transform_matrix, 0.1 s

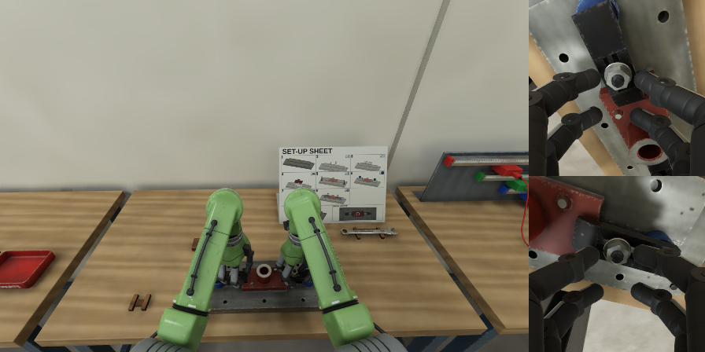R 501 -103 87, -7 -2 -100, 33 -95 0, 27, tips 18 -21 147, 18 21 147, -18 20 146, -18 -20 146. L 510 63 87, -3 -6 -100, 92 -40 -1, 27, tips 18 21 146, 18 -21 146, -18 -20 146, -18 20 146. Base. Camera 121 -2 705, 81 -2 -58, -2 -100 0
right matrix: 0.943 0.327 -0.067 0.501 0.326 -0.945 -0.022 -0.103 -0.071 -0.001 -0.997 0.087; gripper: 0.027; thumb: 0.018 -0.021 0.147; index: 0.018 0.021 0.147; middle: -0.018 0.020 0.146; ring: -0.018 -0.020 0.146
left matrix: 0.395 0.918 -0.033 0.510 0.916 -0.396 -0.061 0.063 -0.069 -0.006 -0.998 0.087; gripper: 0.027; thumb: 0.018 0.021 0.146; index: 0.018 -0.021 0.146; middle: -0.018 -0.020 0.146; ring: -0.018 0.020 0.146
base: 0.000 0.000 0.000

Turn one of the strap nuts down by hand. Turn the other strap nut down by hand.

right matrix: 0.669 0.742 -0.049 0.505 0.740 -0.671 -0.052 -0.111 -0.071 -0.001 -0.997 0.089; gripper: 0.026; thumb: 0.018 -0.022 0.147; middle: -0.018 0.021 0.147
left matrix: -0.104 0.995 0.005 0.518 0.992 0.104 -0.067 0.061 -0.067 -0.002 -0.998 0.088; gripper: 0.026; thumb: 0.018 0.022 0.146; middle: -0.018 -0.021 0.146
